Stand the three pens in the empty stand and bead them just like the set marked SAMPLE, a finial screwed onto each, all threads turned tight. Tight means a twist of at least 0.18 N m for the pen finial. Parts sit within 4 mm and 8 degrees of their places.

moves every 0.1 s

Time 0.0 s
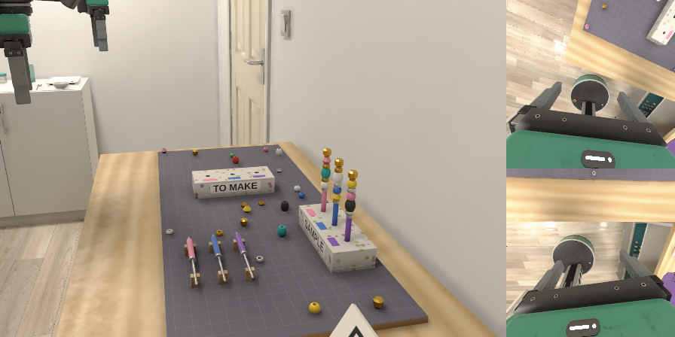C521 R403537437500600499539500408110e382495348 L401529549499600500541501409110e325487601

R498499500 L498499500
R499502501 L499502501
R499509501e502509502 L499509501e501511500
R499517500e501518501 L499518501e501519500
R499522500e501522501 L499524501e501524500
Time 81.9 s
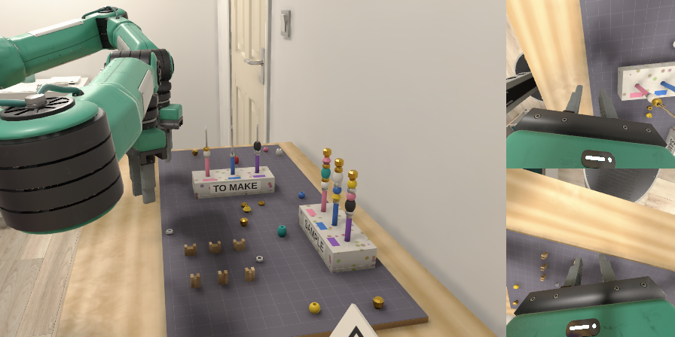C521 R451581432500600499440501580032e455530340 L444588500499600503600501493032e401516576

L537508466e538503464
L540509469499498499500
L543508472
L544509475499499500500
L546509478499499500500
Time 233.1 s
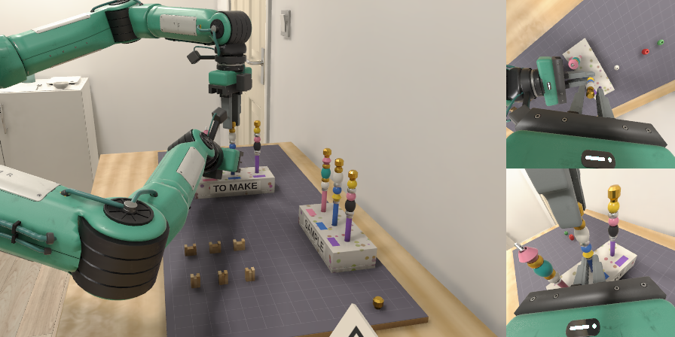C521 R488591505535541584592501461008e458566367 L486568504499600501541500591023e413511562

L499499499500445500500
L499499500500446500500
L499499500500446500500
L499499499500446500500e500491495
L499499499500446500500
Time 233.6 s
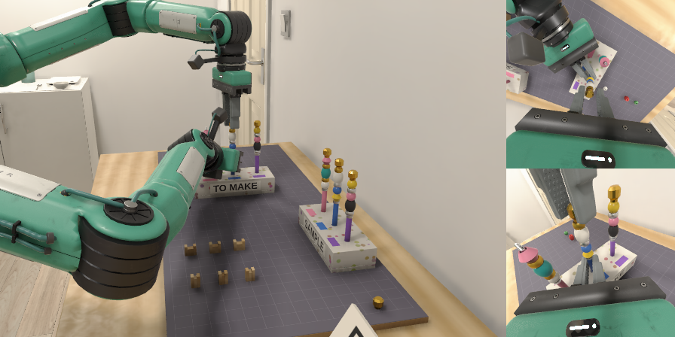C521 R488591506535541584592501461008e458566367 L486568504499600500445500583023e412506561

L499499499500446500500
L499500500500445500500
L499499500501445500500
L499499499500445500500
L499499499500445500500e500489493
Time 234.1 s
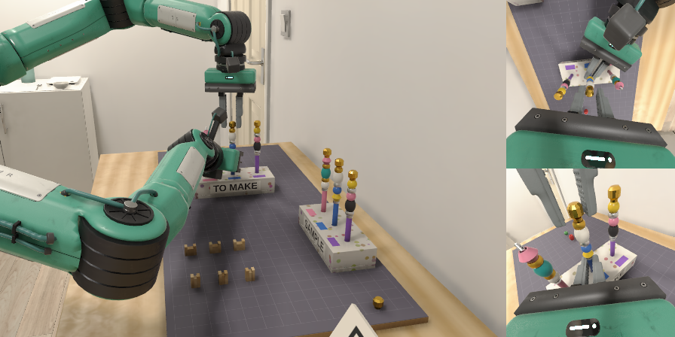C521 R488591505535541584592501461008e458567367 L486568504500600500400500497023e411501559

L499499499500450500477
L499499499500470500500
L499499500500494500500
L499499500500522500500
L499499500500544500500
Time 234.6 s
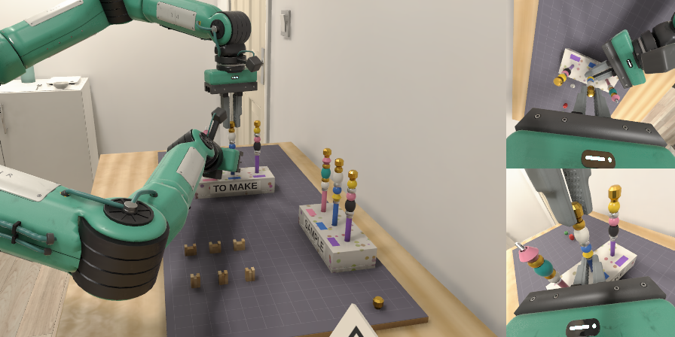C521 R488591505535541584592500461008e458567367 L487568504500600500406500465014e411499558

L499499500500554500500
L499499499500556500500e504511502
L499499499500556500500
L498499499500556500500
L498499500500556500500
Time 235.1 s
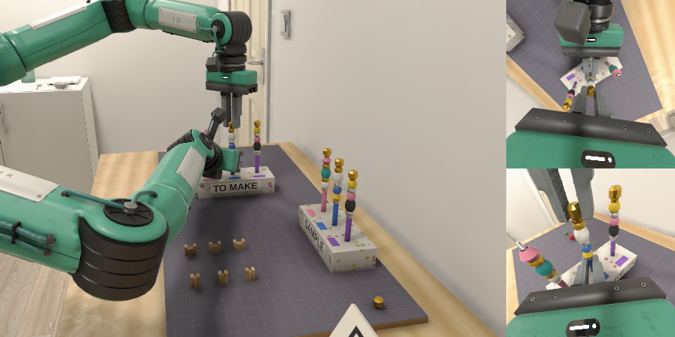C521 R488591505535540584592500462008e458567367 L487568504499600501421499561014e412504560

L499499500499556500500
L499499500499556500500e502509502
L499499500500556500500
L498499499500556499500
L498499499499556500500
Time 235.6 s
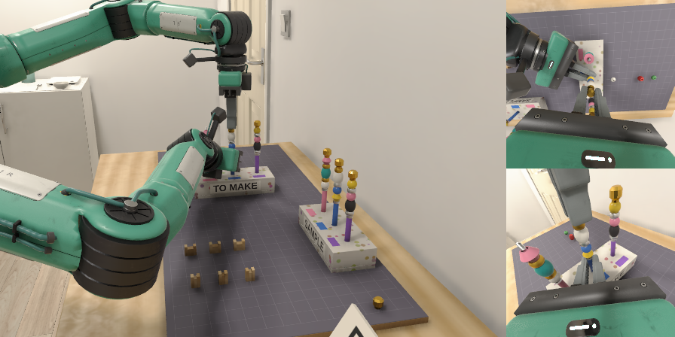C521 R488591506535541584592500462008e458566367 L487568504500600501512499599014e413509561

L499499500499556500500
L499499500500556500500e502506500
L498499500500556500500
L498499500500555500500
L499499500500555500500
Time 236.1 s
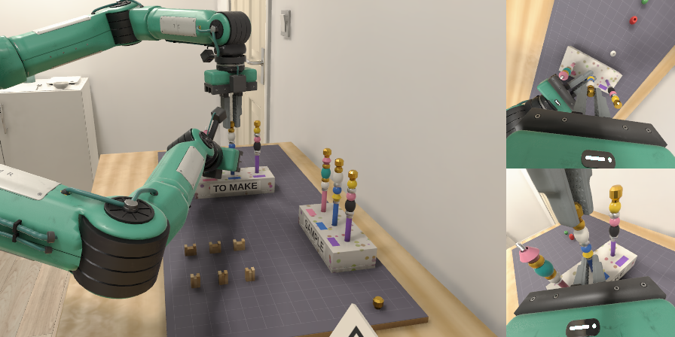C521 R488591506535541584592500462008e458566367 L486568504500600500592500540014e413513562

L499499501500555500500
L499499501500556500500e503506499
L499499500500556500500
L499499500500556500500
L499498500500555500500
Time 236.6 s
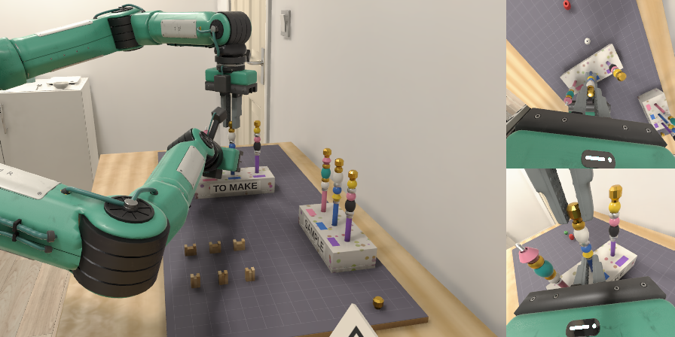C521 R488591506535541584592500461008e458566367 L486569504499600500581501442014e414517563

L499498501500556500500
L499499500500556499500e502504499
L499498500500556499500
L499498500500556500500
L500498500500555500500
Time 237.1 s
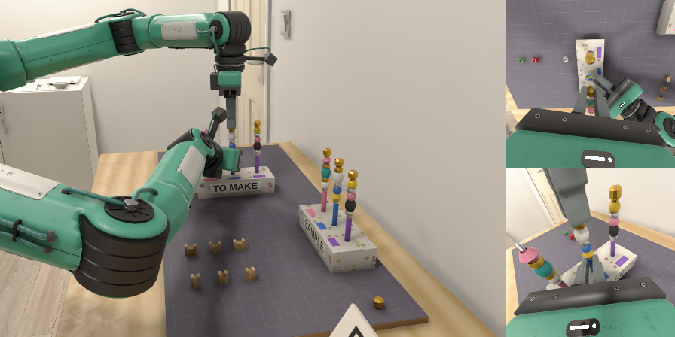C521 R488591506535541584592500461008e458566367 L486569504500600501491501400014e415519563

L500498499500551500500
L499498499500532500500
L499498499500512500500e500498499
hold
hold
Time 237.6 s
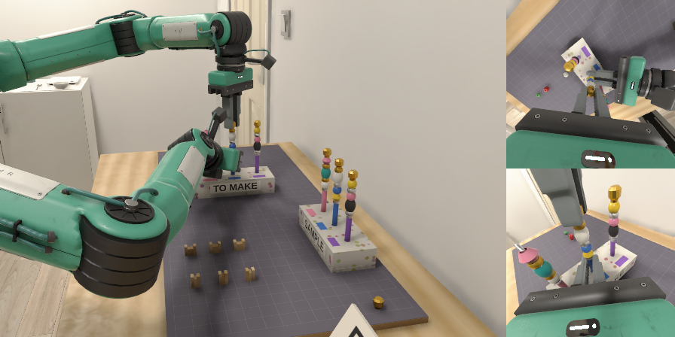C521 R488591506535541584592500461008e458566367 L487569504500600501445500416014e415520563

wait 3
L498497500
hold
hold
R499500499
hold
L499498499500496500510
L499498499500488500509
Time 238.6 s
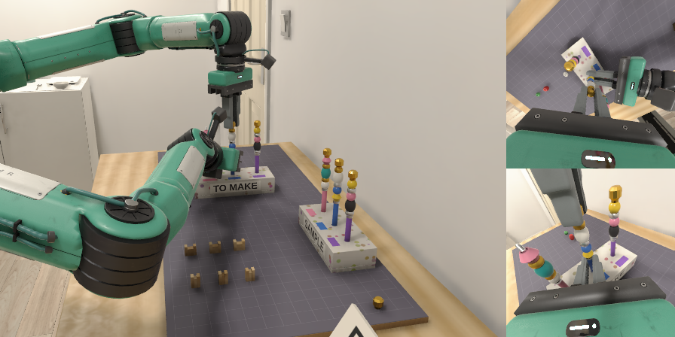C521 R488591506535541584592500461008e458566367 L486568504500600501447500415020e415520563

L499498499500475500500
L500499499500459500500
L500499499500450500500
L499499500500446500500
L499499500500446500500e499494499
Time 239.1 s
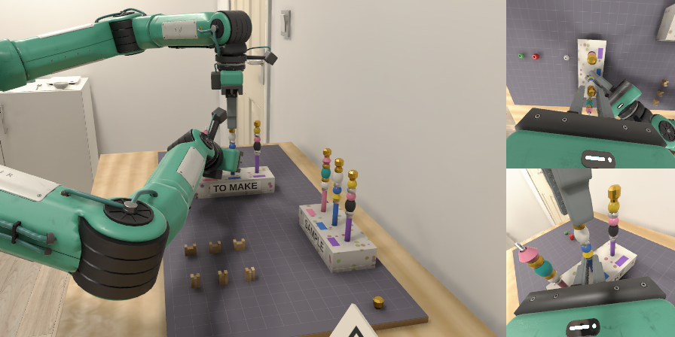C521 R488591505535541584592501461008e458567367 L487568504499600501518501402023e415519563

L499499500500445500500
L499499499500446500500
L499500499500445500500
L499499499500445499500
L499499499500446499500e500494498
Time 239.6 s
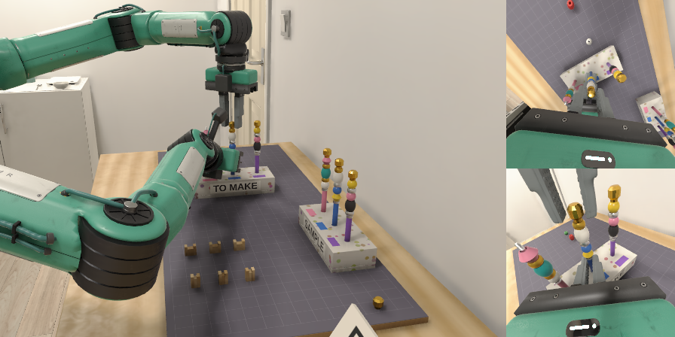C521 R488591505535541584592501461008e458566367 L487568504500600501593501464023e414516563

L499499500500446500500
L499499500500446500500
L499499499500446500500
L499499499500446500500e500493497
L499499499500445500500
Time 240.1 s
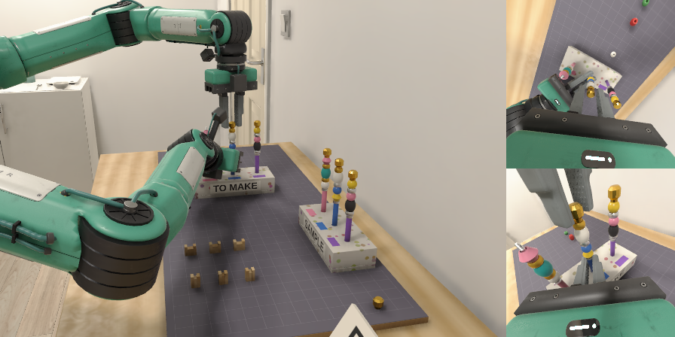C521 R488591505535541584592501461008e458566367 L487568504499600501581500559023e414512562

L499499499500445500500
L499499500500446499500
L499499500500445499500e500493497
L499499499500445500500
L499499499500445500500
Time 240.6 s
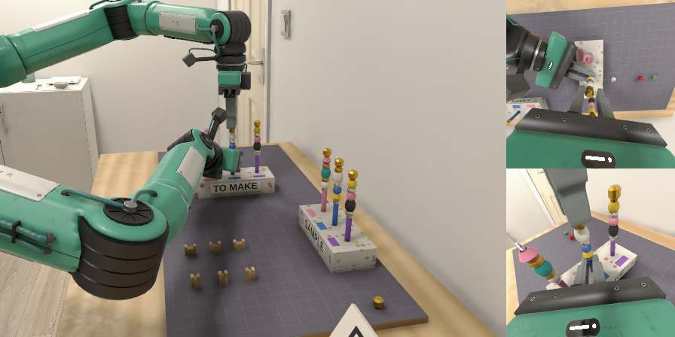C521 R488591505535541584592500461008e458567367 L486568504500600500492500600023e413508561

L499499499500445500500
L499499499500446500500e500491495
L499499499500446500500
L499499500500446500500
L499500500500445500500
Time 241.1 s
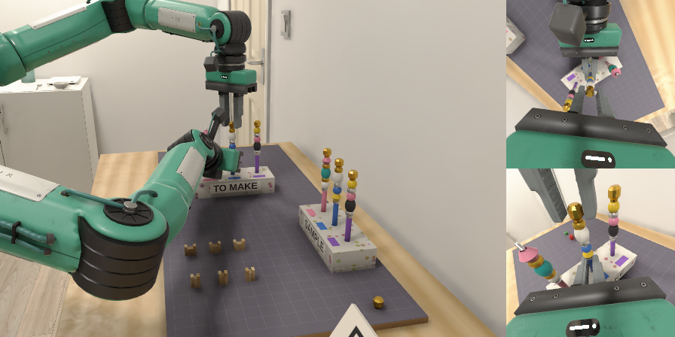C521 R488591505535541584592501461008e458567367 L486568504500600501411500546023e412504560

L499499500500445500500e500490494
L499499499500446500500
L499499499500446500500
L499499499500458500477
hold
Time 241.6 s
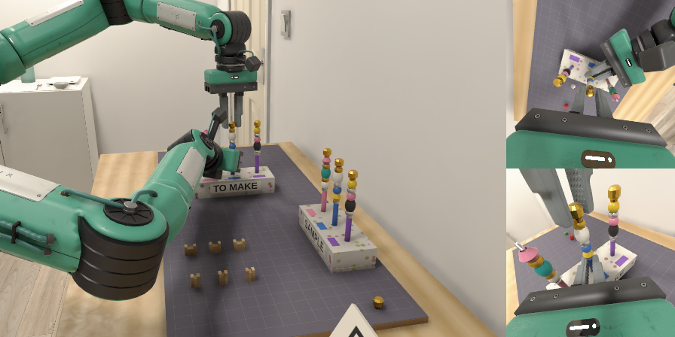C521 R488591505535541584592501461008e458567367 L486568504500600501408500460020e411498558

L499499500500509500500
L499499500500535500500
L499499500500550500500
L499499500500555500500e504510502
L499499499500555500500
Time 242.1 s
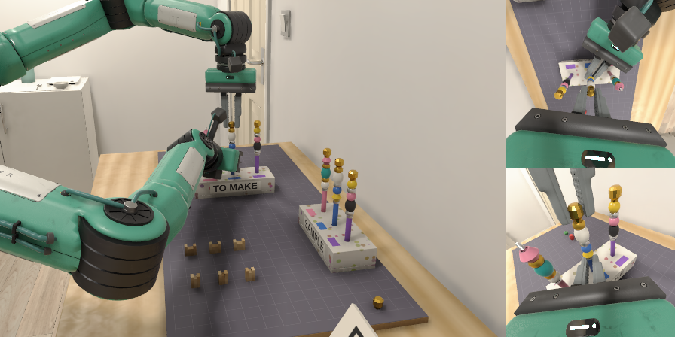C521 R488591506535541584592500461008e458566367 L487568504500600500400500504015e412502559

L499499499500556500500
L499499499500556500500
L499499500499556499500
L499499500499555499500e502509502
L499499500500556500500
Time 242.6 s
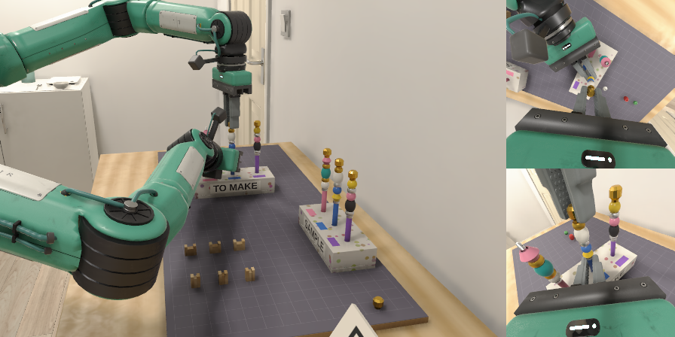C521 R488591506535541584592500461008e458566367 L487568504500600500461500592015e413507561

L499499499500557500500
L499499499500557500500
L498499500500555500500
L498499500499556500500e502507501
L499498500499555500500
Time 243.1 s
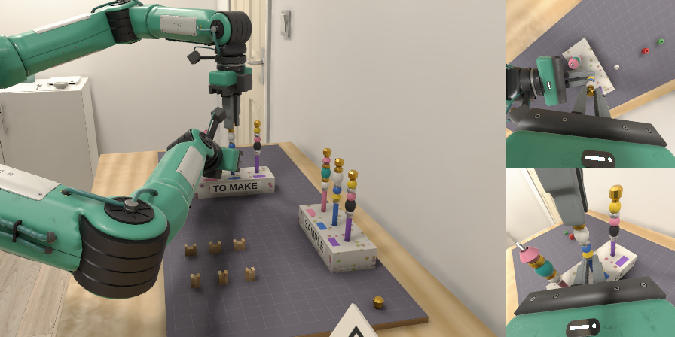C521 R487591506535541584592500462008e458566367 L487568504500600501559500580015e413511562

L499499500500556500500
L499499500500556500500
L499498500500555500500
L499498500500556500500e501505500
L499498500500556500500
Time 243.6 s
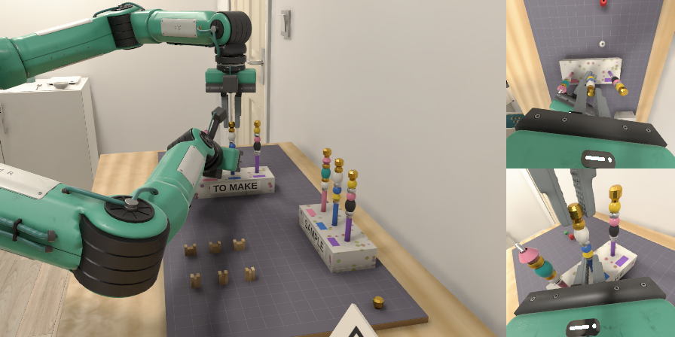C521 R488591506535542584592500461008e458566367 L487568504500600501599500489015e414515563

L499498500500555500500
L499498500500555500500
L499498500500556500500
L499498500500556500500e502504499
L499498500500556500500
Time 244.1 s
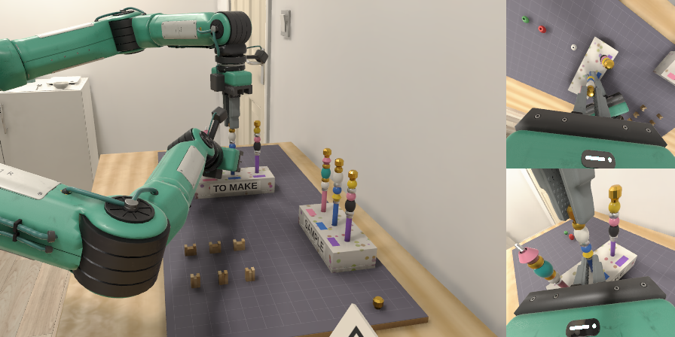C521 R488591506535541584592500461008e458566367 L486568504499600501542501409015e414518563

L499498500500556500500
L499498500500556500500
L500498500500556500500
L499498499500543500500e501502499
L499498499500522500500
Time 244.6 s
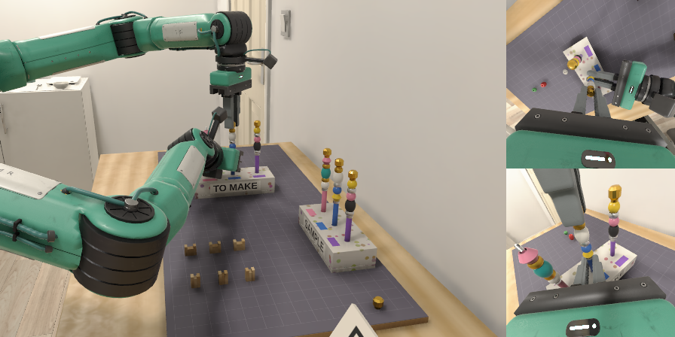C521 R488591506535542584592500461008e458566367 L487568504499600501455500411015e415521563

hold
hold
hold
L499498500499492500510
L499498500499481500508
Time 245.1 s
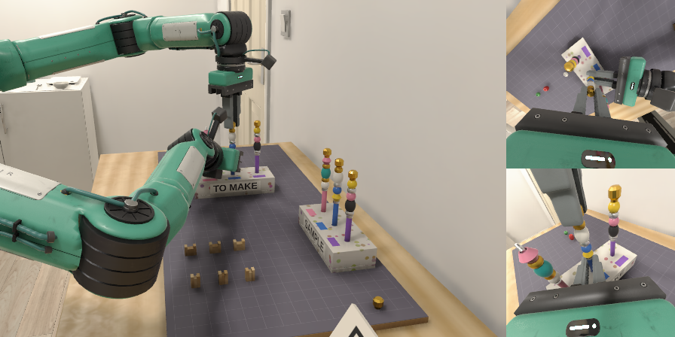C521 R488591506535541584592500461008e458566367 L487568504499600501449500414016e415520563

L499498500500466500500
L499500499500454500500
L499500499500447500500
L499500499500447500500e500494498
L499499499500446500500
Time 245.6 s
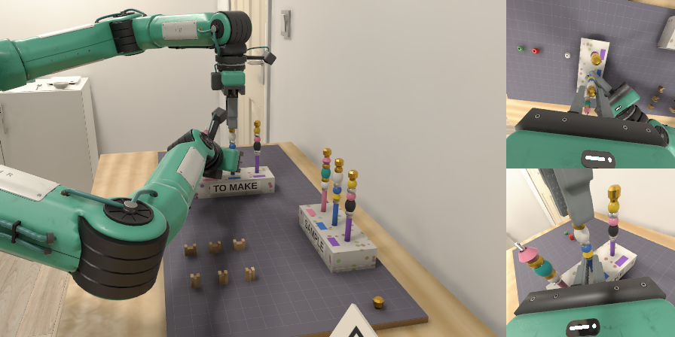C521 R488591505535541584592501461008e458566367 L487569504499600500527501404023e415519563

L499498499500446500500
L499499499500446500500
L499499499500447500500
L499499500500446500500e500494498
L499499500500447500500
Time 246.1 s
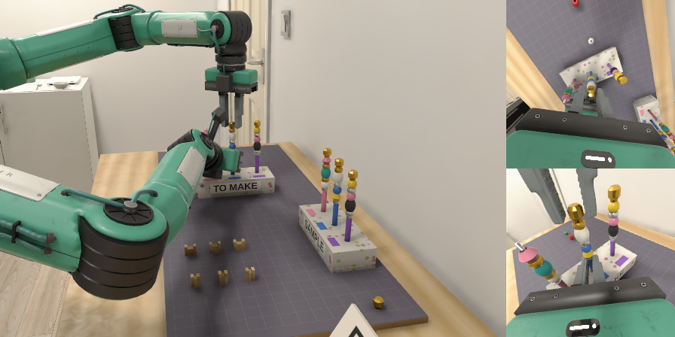C521 R488591505535541584592501461008e458566367 L487568504499600500596501471023e414516563

L499499499500446499500
L499500499500446500500
L499499500500446500500
L499499500500450500477e500493497
L499499499500469500500
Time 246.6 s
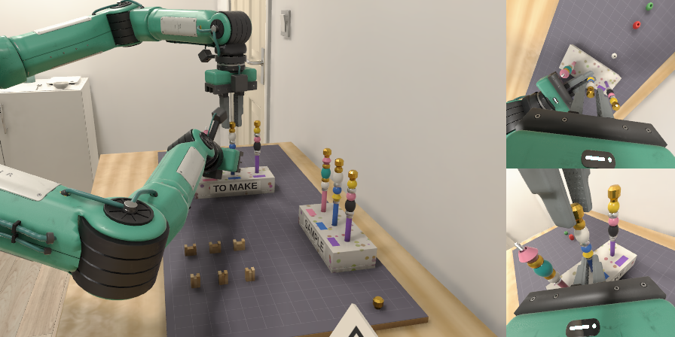C521 R488591505535541584592501461008e458566367 L487568504500600500577500563015e413512562

L499499499500492500500
L499499499500511500500
L499499499500521500500
L499499499500525500500
L499499499500524500500
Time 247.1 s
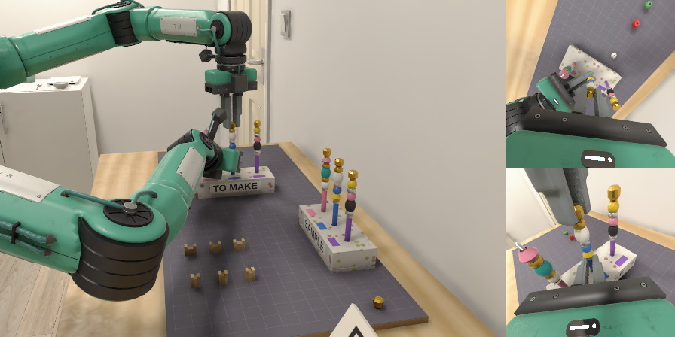C521 R488591505535541584592501461008e458567367 L487568504499600501586500550015e414513562

L499499500500516500500
hold
hold
L499499499
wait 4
L499500499
hold
hold
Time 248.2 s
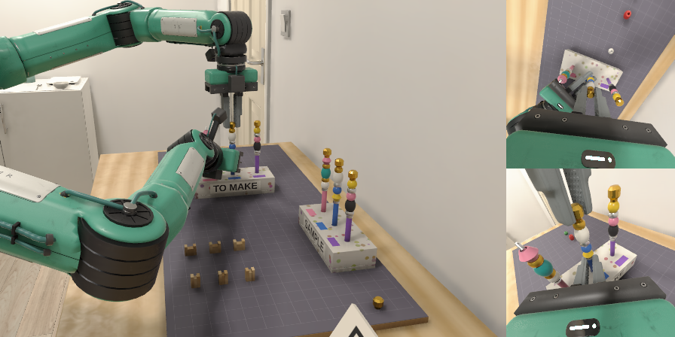C521 R488591505535540584592500461008e458567367 L487568504499600501593500538015e414514562

R499500500499500500516
hold
hold
hold
R499493499
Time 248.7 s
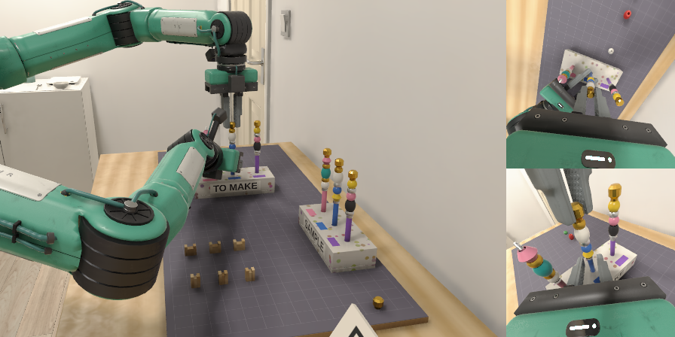C521 R488591506535541584592500461024e458566367 L487568504499600501593500538015e414514562

R499484499
R499483500
R499489500
R499495500
R499498499
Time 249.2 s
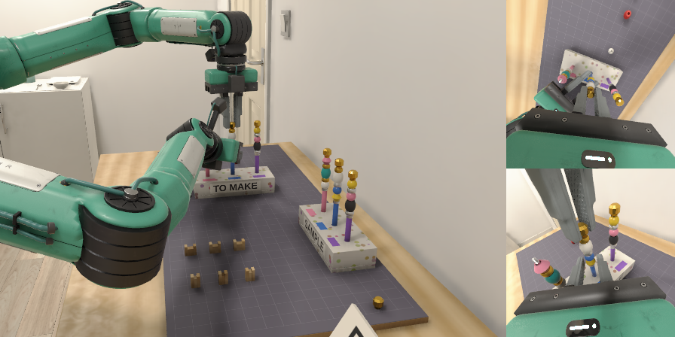C521 R488586506535541584592500461024e459563367 L487568504499600501593500538015e414514562

hold
R499500499500500500476
hold
hold
hold
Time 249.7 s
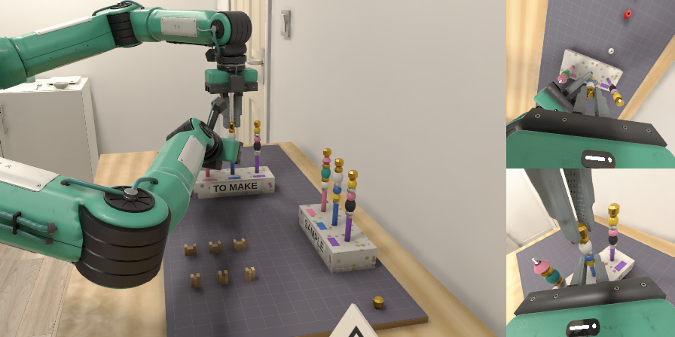C521 R488586505535541584592500461016e459563367 L487568504499600501593500538015e414514562

L499500499500503499500
L499500499500519499500
L499500500500537500500
R499499500 L500500500500545500500e502505499
L499500499500546500500
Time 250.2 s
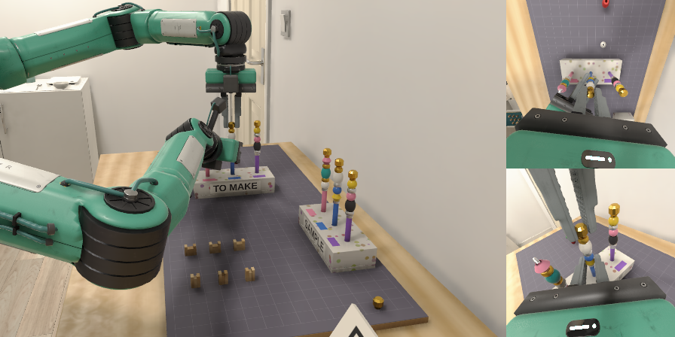C521 R488586505536541584592500461016e459563367 L487568504500600501600500495015e414515563

L499499499500546500500
L499499499500545500500
L499499500500543500500
L498499500500542500500
L498499499500539500500e502504499
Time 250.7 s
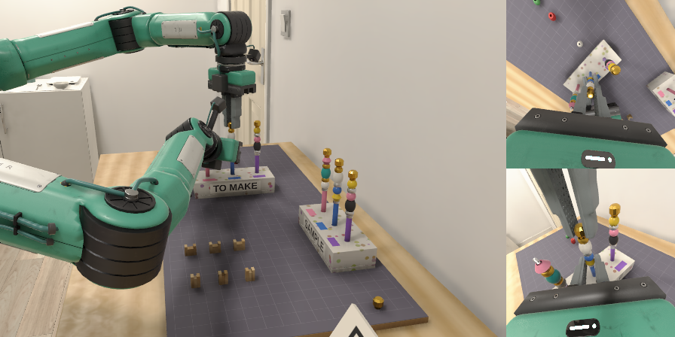C521 R488586506536541584592500461016e459563367 L487568504500600501566501425015e414518563

L498499499500537500500
L499499499500535500500
L499500500500532500500
L498499500500530500500
L498499500500525500500e501500499
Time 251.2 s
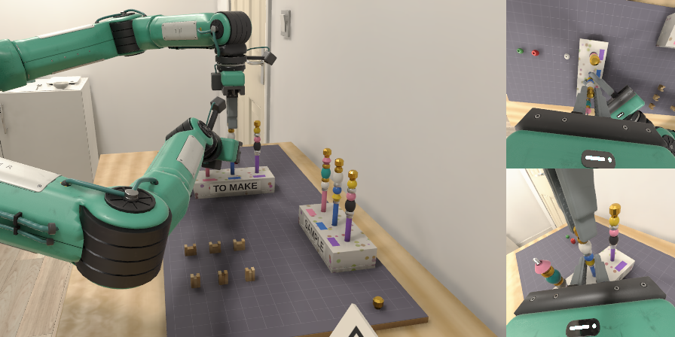C521 R488586506536541584592500461016e459563367 L487568504500600500510500401015e415520563

L498499499500516500500
hold
hold
R500499499501499500514
hold
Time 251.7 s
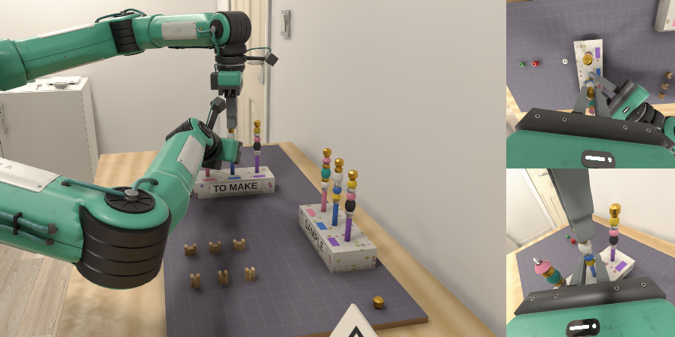C521 R488586506536541584592500461018e459563367 L487568504500600500496500400015e414519563

R499499499
hold
hold
hold
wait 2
L500500500500500502500
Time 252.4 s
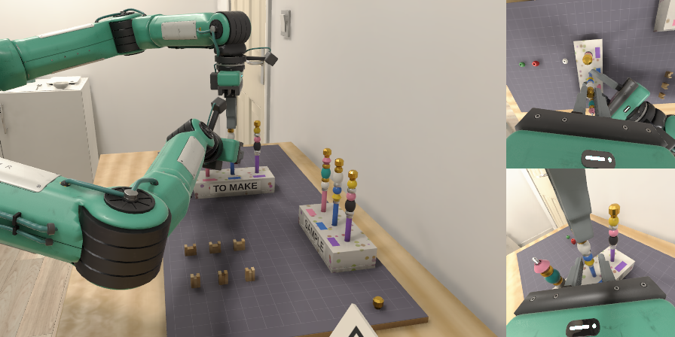C521 R488586506535541584592500462030e459563367 L487568504500600500496500400015e414519563

L501500500
L501500500
L500500500500500501500
hold
L499500499500500500517
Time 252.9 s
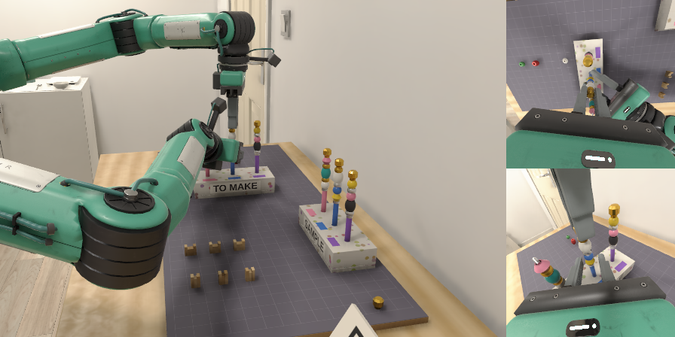C521 R488585506535541584592500462030e459563367 L487568505498600500496500400016e415519562

hold
hold
hold
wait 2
R496496491499502501503 L496492500500501498500
R493492481497504502500 L492485500500502496500
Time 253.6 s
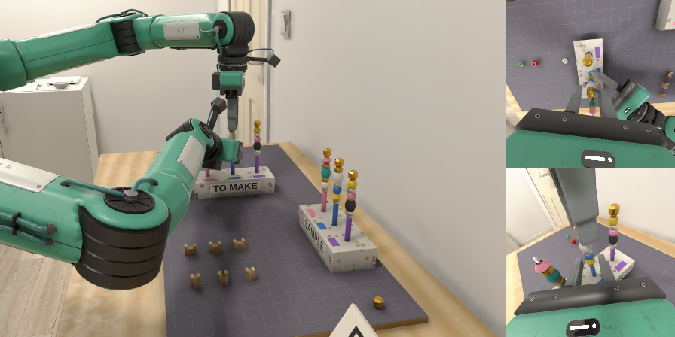C521 R487585504536541584592500461033e459563366 L487568505498600500496500400032e415519563

R492490469494507503500 L484480503500503492500
R495490459491510504500 L477481506499504488500
R501494454490512505500 L472488511498505486500
R508498451489513506500 L470495513498506485500
R514501451489513507500 L470502515498506485500
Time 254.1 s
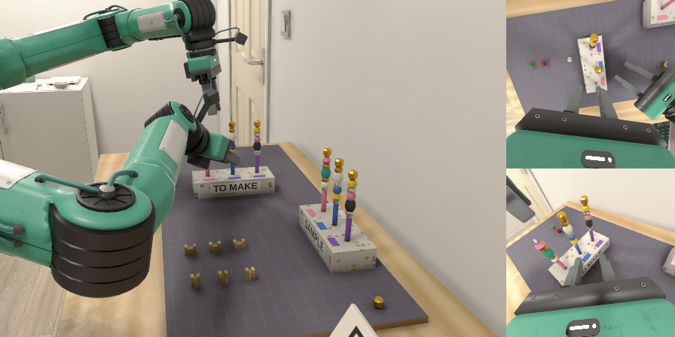C521 R487582483546556569583500444033e458555353 L475561509520598497487500401032e400518577

R518504451490514508500 L470505515498506484500
R520505452490514508500 L469507515498506484500
R520506453490514508500 L469508515497506485500
R521507453491514509500 L470509515497506486500
R522508453492513510500 L472509513497506486500
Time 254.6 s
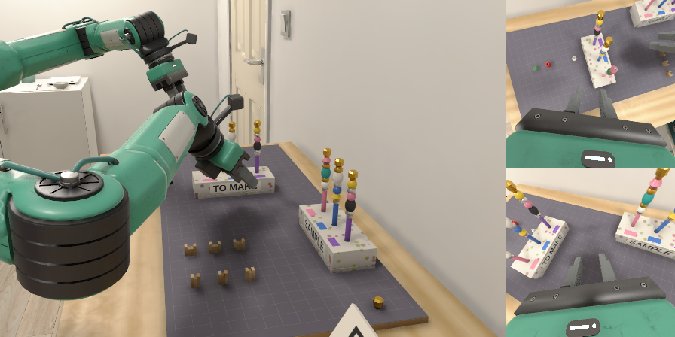C521 R498585457551574544566500425033e455548341 L459565517547588489476500403032e374527594

R522508453492513510500 L477507510497505489500
R522508453492514510500 L484505507498503493500
R521508454493514510500 L492502503499501497500
R521507455494513510500
R522507455494513511500
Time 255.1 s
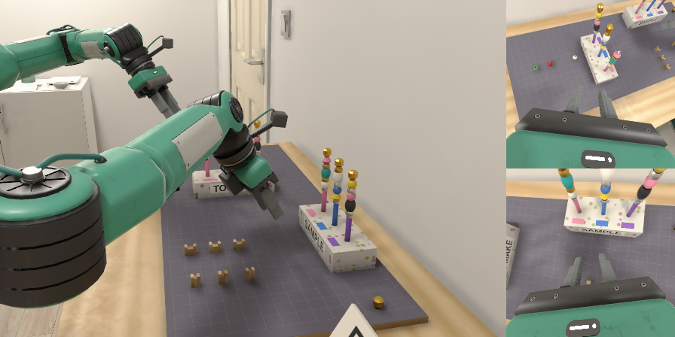C521 R509589433544587522545500411033e452544334 L452567521556581484472500404032e360531599

R522507456495514511500
R522507457496514511500
R524507458496514511500
R526507459496513512500
R527506462497513512500
